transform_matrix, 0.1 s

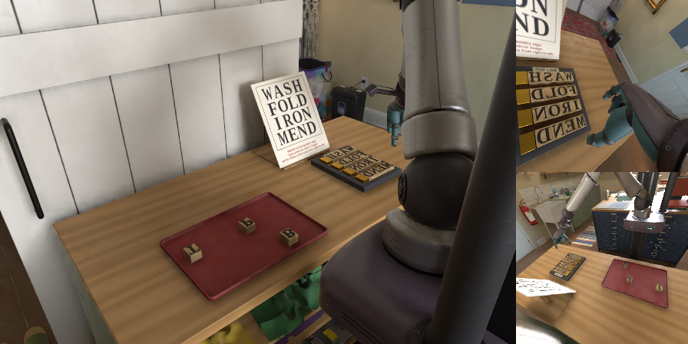R 459 -487 132, 0 0 -100, 68 -73 0, 57, tips 15 -2 124, 15 96 125, 7 44 74, -10 40 66, -21 38 59. Base. Camera -162 501 636, 70 -52 -49, -62 -79 -3
matrix: 0.732 0.682 -0.004 0.459 0.682 -0.732 -0.002 -0.487 -0.004 -0.001 -1.000 0.132; gripper: 0.057; thumb: 0.015 -0.002 0.124; index: 0.015 0.096 0.125; middle: 0.007 0.044 0.074; ring: -0.010 0.040 0.066; little: -0.021 0.038 0.059
base: 0.000 0.000 0.000

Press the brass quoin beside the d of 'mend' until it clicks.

done
